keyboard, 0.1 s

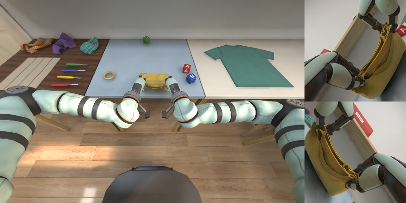R 77 367 340, 0 66 76, -31 -72 62, 1, tips 12 27 106, 18 42 106, 3 41 106. L -49 365 340, 0 65 76, -31 72 -62, 1, tips 13 -29 106, 18 -43 106, 1 -41 106. Base. Head 0 40. Camera 449, 0 84 54, 100 0 0

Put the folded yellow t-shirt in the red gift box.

R> r7 w4 k3 x1 L> r7 w4 k3 x1
